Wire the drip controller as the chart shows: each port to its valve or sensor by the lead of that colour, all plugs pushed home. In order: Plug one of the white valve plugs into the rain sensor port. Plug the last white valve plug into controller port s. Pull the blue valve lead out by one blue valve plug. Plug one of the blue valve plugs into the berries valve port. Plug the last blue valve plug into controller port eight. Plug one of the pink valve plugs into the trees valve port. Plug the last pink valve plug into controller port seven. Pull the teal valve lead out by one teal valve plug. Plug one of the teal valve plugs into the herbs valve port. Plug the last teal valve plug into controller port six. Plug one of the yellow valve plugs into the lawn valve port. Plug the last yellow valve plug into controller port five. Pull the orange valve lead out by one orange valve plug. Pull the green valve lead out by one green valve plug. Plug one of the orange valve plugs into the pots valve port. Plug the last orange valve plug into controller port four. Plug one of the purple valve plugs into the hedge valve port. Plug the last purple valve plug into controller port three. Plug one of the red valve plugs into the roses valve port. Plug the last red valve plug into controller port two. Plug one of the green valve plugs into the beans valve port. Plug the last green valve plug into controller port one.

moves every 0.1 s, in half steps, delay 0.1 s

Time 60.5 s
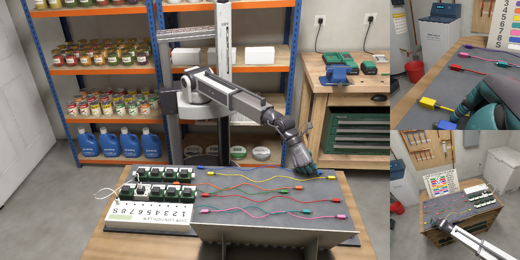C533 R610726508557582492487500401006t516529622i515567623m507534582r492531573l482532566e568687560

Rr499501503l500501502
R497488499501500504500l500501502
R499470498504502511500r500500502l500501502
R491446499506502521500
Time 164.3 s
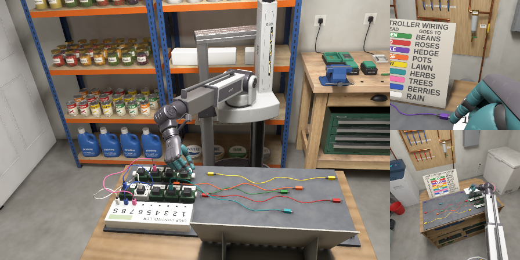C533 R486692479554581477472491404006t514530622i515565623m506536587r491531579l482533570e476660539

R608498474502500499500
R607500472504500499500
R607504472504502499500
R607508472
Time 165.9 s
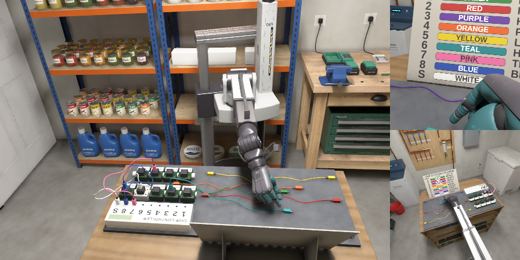C533 R561719461554582482470500405006t515530622i515565623m506536587r491531579l482533570e541681522

R502504499
hold
R499500498
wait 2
R498500501
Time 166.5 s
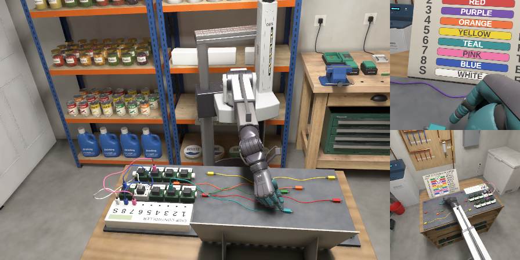C533 R562722460554582482469500405006t515530622i515565623m506536587r491531579l482533570e542683522

hold
R497500499
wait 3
R503504497500498500500
R509506495500496500500
R514510491500496500500
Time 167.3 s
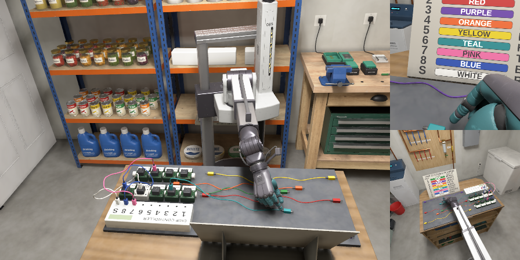C533 R562722460554582483469500405006t515530622i515565623m506536587r491531579l482533570e542683521

R514512491500494500500
R512516491502494499500
R510518492503494501500
R507514495500496500500
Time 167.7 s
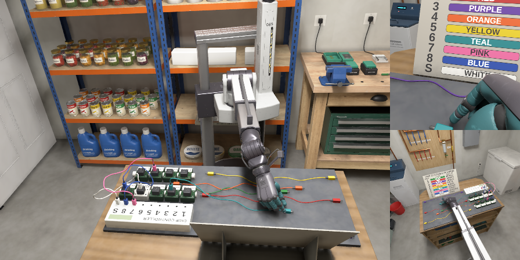C533 R565724459555582485473501404006t515530622i515565623m506536587r491531579l482533570e543685519

R501510497500496500500
R497506499500498500500
hold
R500502500
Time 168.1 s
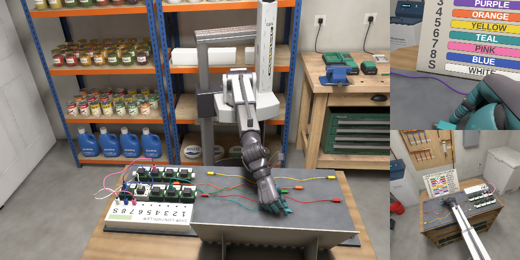C533 R566726458555583487476501403006t516530622i515565623m506536587r491531579l482533570e543687517

hold
Rt499502500i500498500
Rt499506500i501495499
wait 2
Rt499506499i500502500
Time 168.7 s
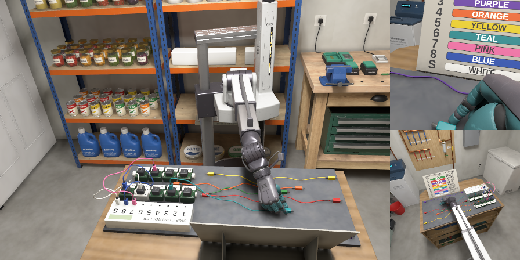C533 R566726459555583487476501403001t516533623i516561622m506536587r491531579l482533570e543687518

Ri499504501
Rt499506499
Rt498505500
Rt498505500i500498500
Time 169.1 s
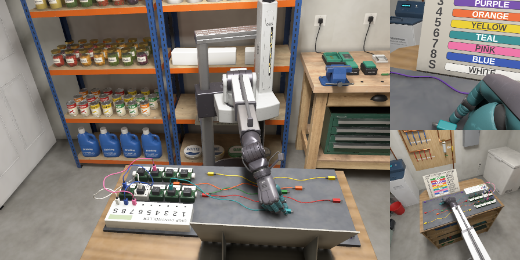C533 R566727458555583487476501403000t516536622i516564622m506536587r491531579l482533570e543687518

Rt499505499i501496499
Rt499507499i501495499
Rt499508497i501495499m500500499r500500499
Rt501522490i503482495m500499496r500499496l501499498
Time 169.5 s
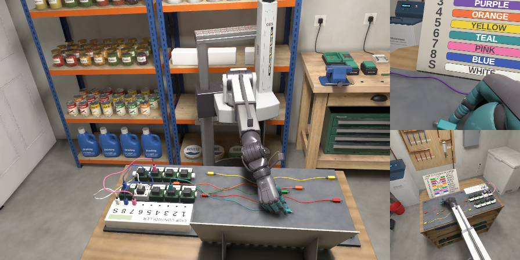C533 R566726459555583487476501403000t517537623i516563622m506536587r491531579l482533570e543687518

Rt503533481i505469488m500498496l501499496
Rt504535478i507464484m500498496r500499496l502499496
Rt503531482i505467486m501498496r500499496l502499496
Rt502522488i504475491m501498496r500499496l502500496
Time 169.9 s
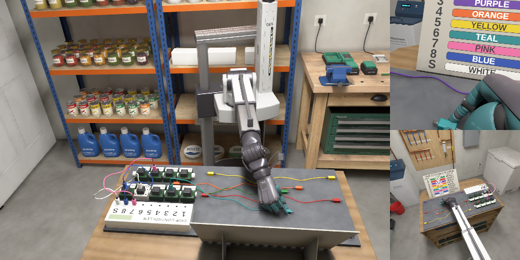C533 R566727458555583487476501403000t517541622i516562622m506535584r492530575l483531566e543687518

Rt500515493i502483495m501498496r500499496l501499496
Ri503483495m500498496r500499496l501499496
R497498499m500499496r500499496l500499496
R494484502t501520491i503480494m500499496r500499496
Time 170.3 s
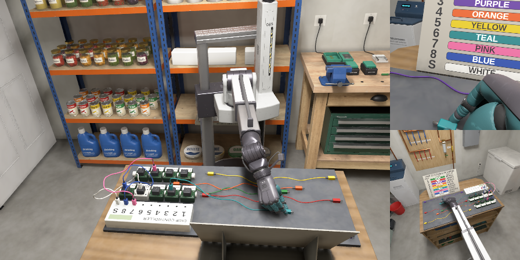C533 R566727458555583487476501403000t517540622i516562622m507534581r492529571l484530562e543687518

R489462504t501516493i503484495m500499496r500499496l500500498
R482432509502500506500m500499496r500499496l500501498
R475406513503500509500m500499496r500500496
R472394516504500516500t501518492i502482494m500499496
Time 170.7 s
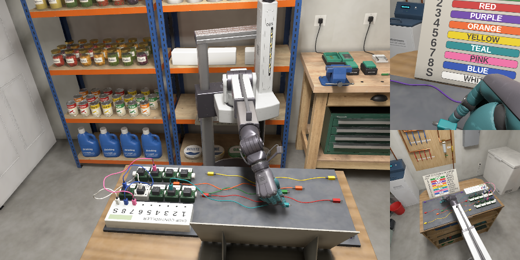C533 R563716460553584487476501403000t516540622i517562622m506533577r492528567l483530558e542680519

R471392515505500519500t502521490i502478493m500499496
R469394515506500521500t503524488i504474491m500499496r500501498
R467394516506500521500t504527486i506471489m500500496
R463398520507500521500t504531483i506468487r500501498
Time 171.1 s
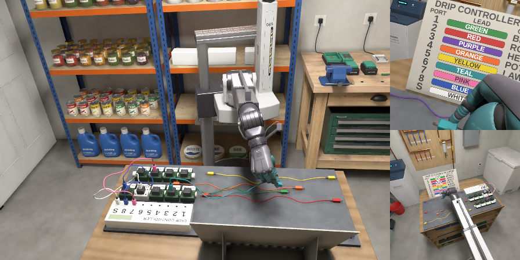C533 R557694463541591490475500403000t516540622i516562622m507532572r492528565l483531557e541658520

R458402524507500521500t505534480i507465484
R448406527506500521500
R442410529506500521500t505533480
R438418533507500521500
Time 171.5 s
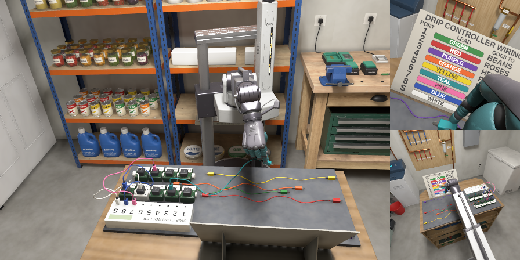C533 R547674469526596493475500403000t516540622i516561622m507533570r492529564l483531557e539637523

R433424537507500521500
R425432540508500523500
R419440542506500523500
R416448543506500521500
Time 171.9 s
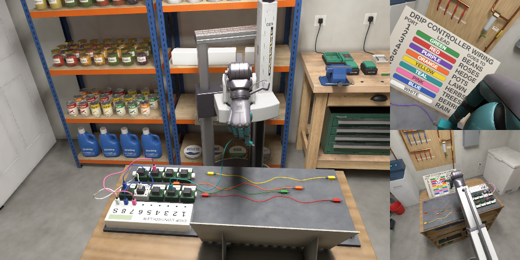C533 R532658477511599498474501403000t516540622i516561622m507533570r492529564l483531557e533621527

R414456546507500521500
R413462546507500521500
R411468547508500523500
R407474548508500523500
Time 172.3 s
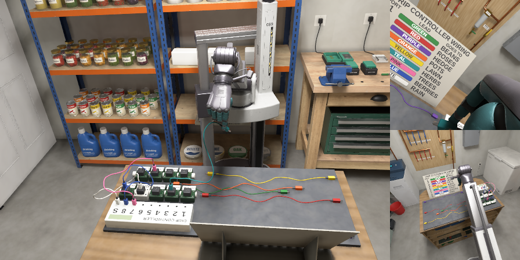C533 R513649487497600502474501403000t516540622i516561622m507533570r492529564l483531557e524611534

R406476546506500521500
R406480545506500521500
R403484543508500523500
R402490540508500523500
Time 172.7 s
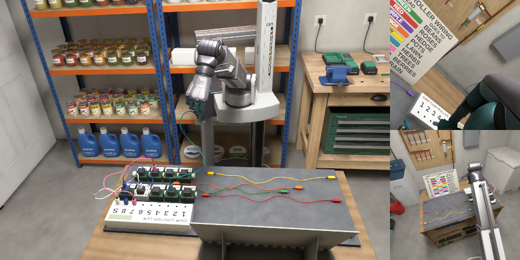C533 R492644497481598506474501403000t516540622i516562622m507533570r492529564l483531557e513607541

R401494538506500521500
R400500534506500521500
R398506530506500523500
R398514524506502523500
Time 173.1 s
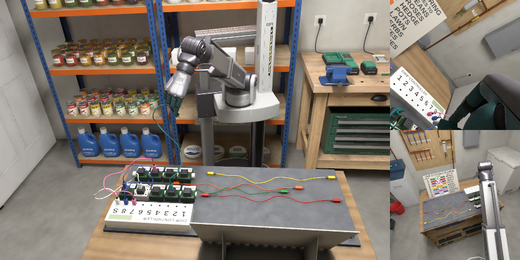C533 R473642504469594509474501403000t516540622i516562622m507533570r492529564l483531557e501607547

R397520520506502521500
R397528516506500521500
R400534511506500523500
R401540504506500523500
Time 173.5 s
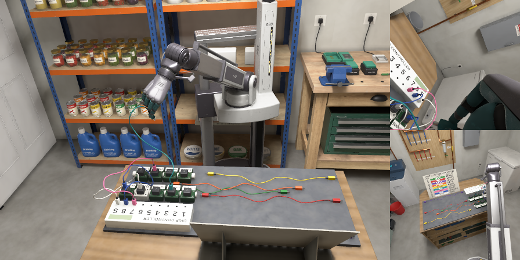C533 R448647510453587514474501404000t516540622i516562622m507533570r492529564l483531557e488612549

R403546497506500521500
R405552490506500521500
R410556479506500523500t506532481
R417560464506500523500
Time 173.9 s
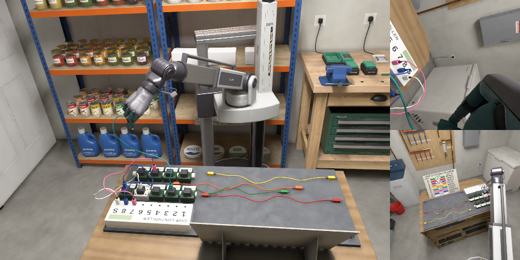C533 R427656509440578518473501404000t516540622i516562622m507533570r492529564l483531557e476623547

R430564447504500522500
R451566428504500522500
R473566414506500521500
R497562403505500519500
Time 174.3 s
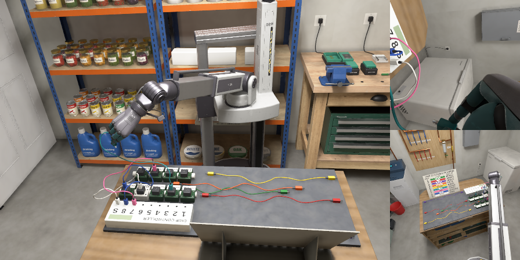C533 R413669498429567521472501404000t518540622i516561622m507533570r492529564l483531557e467638537

R515558399504500516500
R530556400
R541556407
R557556422498498501500
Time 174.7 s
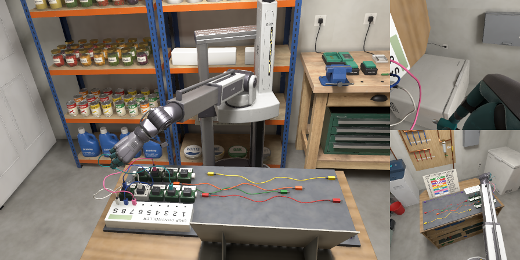C533 R416681478424560523472501404000t518540622i516561622m507533570r492529564l483531557e471651518

R573556438t501526487i505472489m500500499r500500498l501500500
R581558458t500517492i503480494l501500499
R580566475t500516493i503482494
R560576489t501520491i504478493
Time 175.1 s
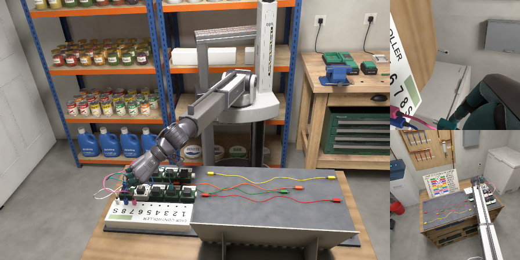C533 R431693466423560522473500404000t518539622i516561622m507533570r493529564l483531556e483661506

R535580498t502524488i505475491l500500501
R514566503t502528486i505471489r499500499
R506544504t502524488i504475490
R503520501t501523489i504477492
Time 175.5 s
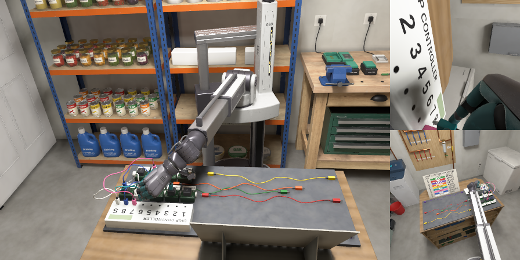C533 R438708466423560522473500404000t518539622i516560622m507532570r492529563l483531556e490675506

R500506500t500516494i502485496
hold
R500500500i501484495
Rt501517493
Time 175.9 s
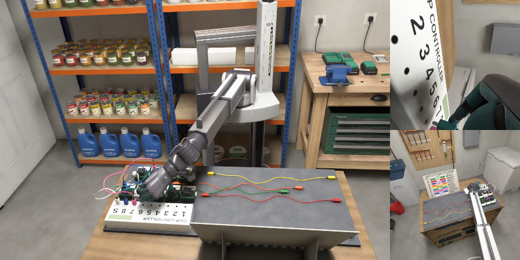C533 R438710467423560522473500404000t517538623i516560622m507532570r492529563l483531556e491677506

hold
hold
R502500499
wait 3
R500502500503500503500
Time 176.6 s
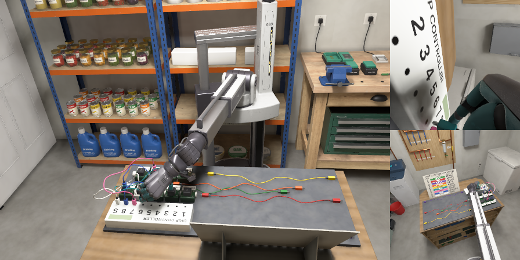C533 R438710467423560522473500404000t517538623i516561622m507533570r492529563l483531556e491677507

R500504500506500506500
R501506497506500506500
R501506497506500504500
R500506500
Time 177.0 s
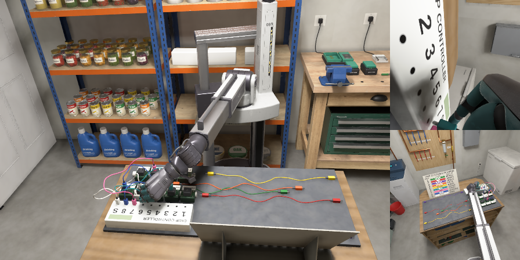C533 R438710467421557524473503404000t517538623i516561622m507533570r492529563l483531556e492679506

R500506500
R500508500
R500508500
R500508500
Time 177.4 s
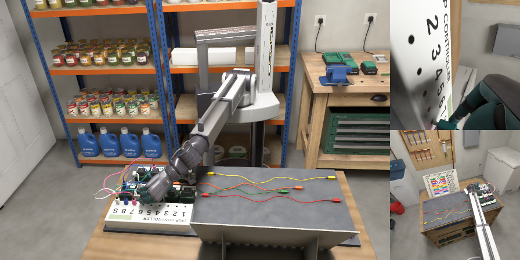C533 R438712467421556525473504404000t517538623i516561622m507533570r492529563l483531556e492680505

R500506500
R498508501t503518492i503483495l501500501
R498508501t504522490i504479493
Rt504525488i504475491
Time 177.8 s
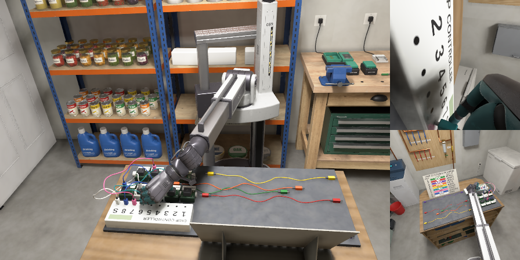C533 R438713467421556524473503404000t516539622i516562622m507533570r492529563l483531556e492681505

Rt505527486i505470488
Rt505529484i504466485
Rt505532481i505463482
Rt506532481i507464483
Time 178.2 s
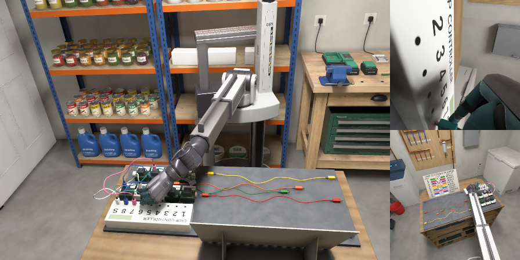C533 R438713467421556524473503404000t516540622i516561622m507532570r492529563l483531556e492681505

hold
R498506501
R498508501
R498510501
R498512501
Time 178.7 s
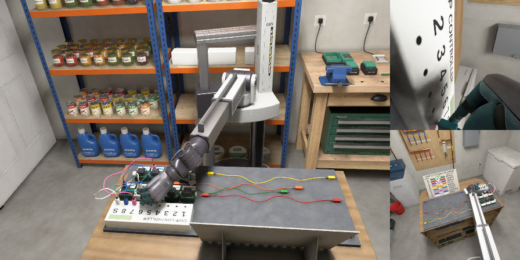C533 R438713467421556524473503404000t516540622i516561622m507532570r492529563l483531556e492682505

R496514501
R496516501
R496516501
R496518501
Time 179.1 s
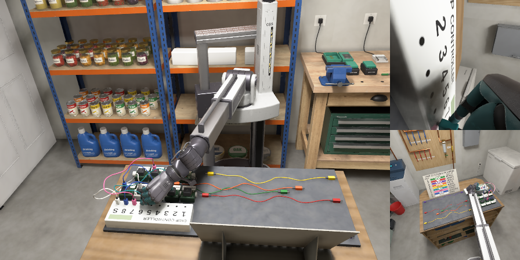C533 R438714467421556524473503404000t515540622i516562622m507532570r492529563l483531556e492682506

R495520504
R495520504
R494516502
hold
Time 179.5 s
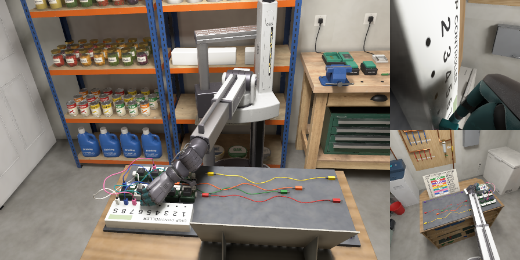C533 R438715467421556524473503404000t516541622i516562622m507533570r492529563l483531556e492683506

hold
R496510501
R496506501
hold
hold
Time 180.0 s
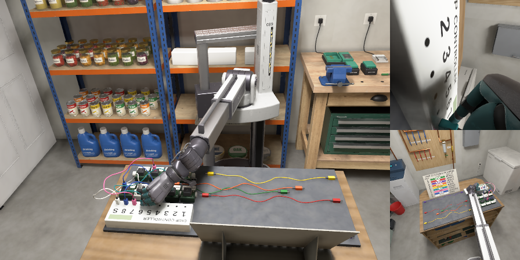C533 R438715467421556524473503404000t516540622i516562622m507532570r492529563l483531556e492683506

R498504501t506527485i506469487l500500501
R498500501t502512495i502486496r500500499
Rt499500500i500501500r501500500l501500500
Rt499500500r501500500l501500500
Rt500499500r499500500
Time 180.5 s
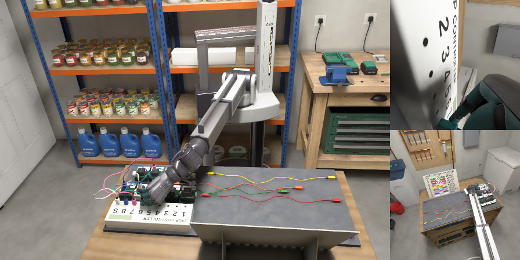C533 R438715467421556524473503404000t516539622i516563622m507533570r492529564l483531556e492683506

R499502498i500499500r499500500
R499500496t500498499i500501500
R499500496t500493499i500506500m500500503r500500503l500500502
Rt499489499i499507500m500501508l500500508
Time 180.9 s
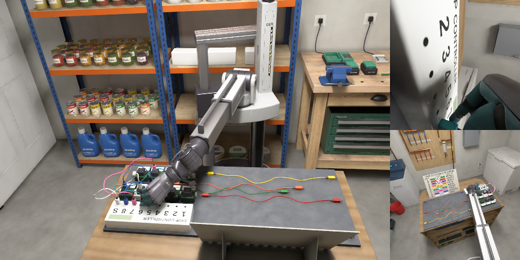C533 R438715467421556525473504404000t516537622i516564622m507532570r492529564l483531556e492683505

Ri499505501m500500509r499501509l500500506
Rt499496500i499500500m500502510r499501506l500501509
Rm500502506l500501505
R502498499t500502501m499503508r500502506l500502508
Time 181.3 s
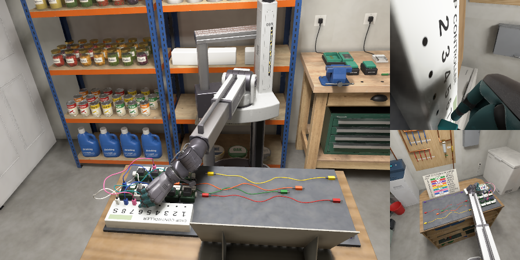C533 R438715467421556525473504404009t515527621i515570623m507533580r491529572l482531564e492683505

R506482498i500497500
R513462495i500499500l500501505
R531436497t500501500i500498500
R548420504t500504499i500498500l500500501
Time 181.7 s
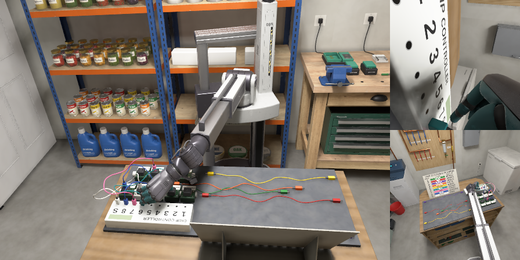C533 R439711466421556525473504404007t515529622i515567623m506536586r491531578l482532570e493679505

R568426518t500500499
R582442532i500499500
R590460544500498500500t500498500
R592472550
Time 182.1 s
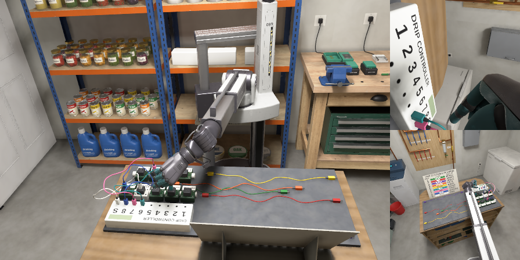C533 R455695471421556524473503404006t515530621i515566623m506536587r491531578l482532570e504667509

R594482555500498500500
R595490557500498500500
R595496557500498500500
R593498558500498500500
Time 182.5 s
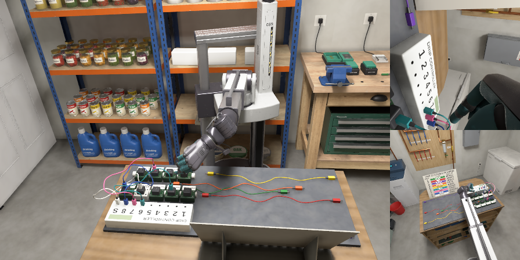C533 R475691483420556521476502403006t515529622i515566623m506536587r491531578l482532570e521663522

R593502558500498500500
R592506560499498498500
R590512561499498498500
R589520564500498500500
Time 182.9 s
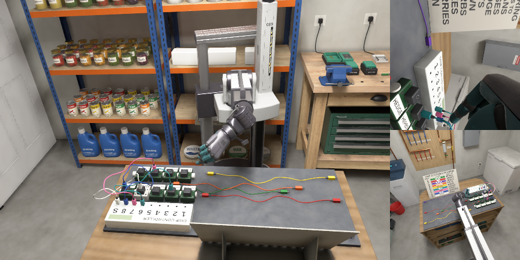C533 R494692496420557519478501402006t515529622i515566623m506536587r491531578l482532570e538664536

R582534564500498500500
R569550562499498498500
R540572553
R511588543502498499500
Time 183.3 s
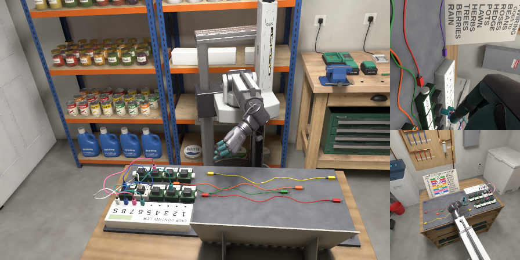C533 R509698508419556517480500402006t515529622i515566623m506536587r491531578l482532570e552670552

R484592527502498499500
R471584515499498498500
R470564506499498498500
R480542503499498498500
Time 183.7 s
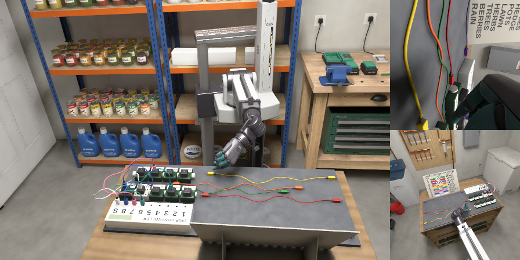C533 R507716514419556516481500402006t515529622i515566623m506536587r491531578l482532570e550685559

R489520500
hold
hold
hold
R496506499
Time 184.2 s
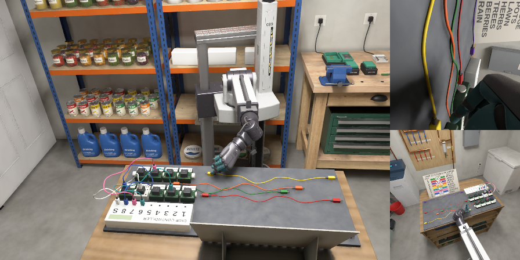C533 R505721515419557515482500402006t515529622i515566623m506536587r491531578l482532570e548689560

R492512501500498500500
R492518501
R494520500
R496518499
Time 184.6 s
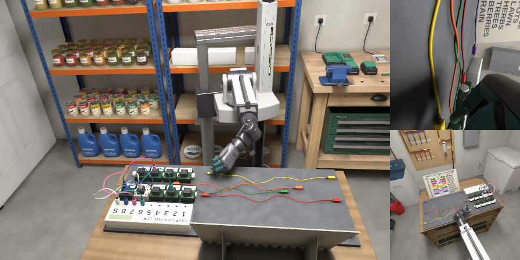C533 R504723515419557514483500401006t515529622i515566623m506536587r491531578l482532570e547691561

R497514499
hold
hold
hold
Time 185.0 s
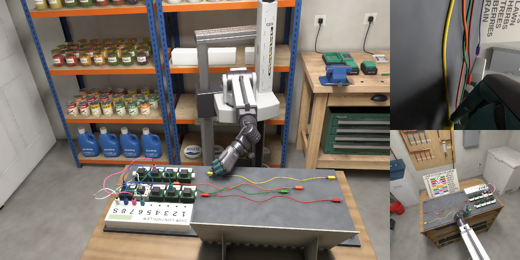C533 R503726515419557514483500401006t515529622i515566623m506536587r491531578l482532570e547693561

hold
hold
R499502498500498500500
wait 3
Rt500503500i501496499
Rt500504500i501495499
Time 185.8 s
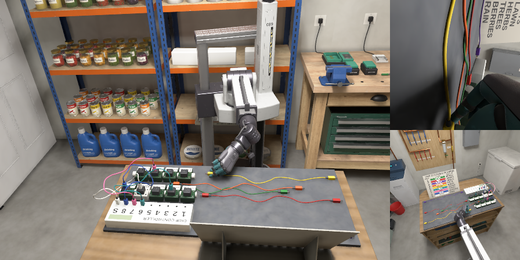C533 R503726515419557513484500401006t515529622i515565623m506536587r491531578l482532570e547693561

Rt500504500i500497499
Rt500504500i500502500
Rt500503500i499504501
Rt500504500i499504501
